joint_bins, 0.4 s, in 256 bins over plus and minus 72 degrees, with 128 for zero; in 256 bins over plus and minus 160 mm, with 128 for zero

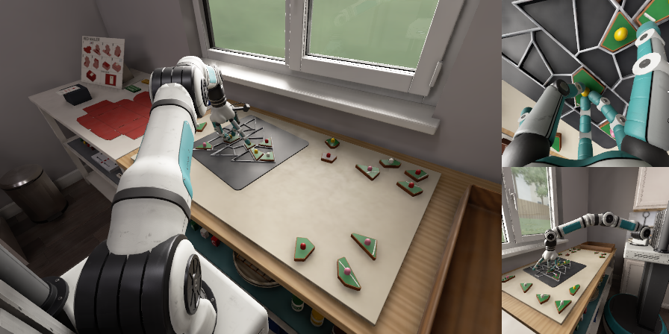R joints -41 68 44 -9 63 -113, 653 472 46, 16 -4 -99, -91 37 -16, 11, tips 0 -14 147, 102 -33 138, 8 11 147, -7 11 147, -102 -33 138. Torso joints 624. Base. Camera 44 -211 613, 56 53 -63, 64 -76 -7

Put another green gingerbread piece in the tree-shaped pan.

128 128 128 128 128 128 27 128 125 128 128 128 128 131 131 128 126 132 128 128 128 128 128 128 128 128
